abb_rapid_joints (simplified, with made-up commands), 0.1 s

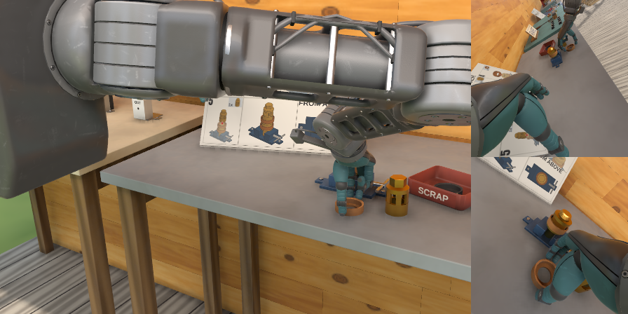R joints 78 63 -105 109 39 -45 65, 545 -278 21, 1 0 -100, 100 9 1, 62, tips 15 8 125, 24 85 125, 7 85 125, -10 40 66. L joints 60 39 -48 79 88 -78 -44, 614 190 170, 0 -1 -100, -29 96 -1, 96, tips 15 12 123, 21 -106 124, 4 -106 125, -13 -107 122. Torso joints 376. Base. Camera -390 -657 483, 77 53 -34, 56 -83 -4
T_ROB_R: MoveAbsJ [78.4,63.5,-105.4,108.8,39.2,-45.0,65.2], v10, fine, tool0;
T_ROB_R: g_MoveTo 61.7;
T_ROB_R: Set_thumb [15.0,8.0,124.6];
T_ROB_R: Set_index [24.0,84.8,125.4];
T_ROB_R: Set_middle [6.5,84.6,125.3];
T_ROB_R: Set_ring [-9.9,40.1,65.8];
T_ROB_L: MoveAbsJ [60.0,38.6,-48.0,79.1,88.3,-78.4,-44.1], v10, fine, tool0;
T_ROB_L: g_MoveTo 96.0;
T_ROB_L: Set_thumb [15.1,12.0,123.1];
T_ROB_L: Set_index [21.1,-105.7,124.2];
T_ROB_L: Set_middle [4.0,-106.2,125.3];
T_ROB_L: Set_ring [-12.5,-106.9,121.5];
Set_torso [375.9];
Set_base [0.0,0.0,0.0];

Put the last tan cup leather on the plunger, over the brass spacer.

T_ROB_R: MoveAbsJ [77.8,63.2,-105.4,108.5,38.5,-44.7,65.7], v40, fine, tool0;
T_ROB_R: g_MoveTo 42.9;
T_ROB_R: Set_thumb [15.5,18.6,124.1];
T_ROB_R: Set_index [23.5,78.4,125.4];
T_ROB_R: Set_middle [6.5,78.2,124.8];
T_ROB_R: Set_ring [-9.9,40.1,64.8];
Set_base [0.1,0.0,0.0];
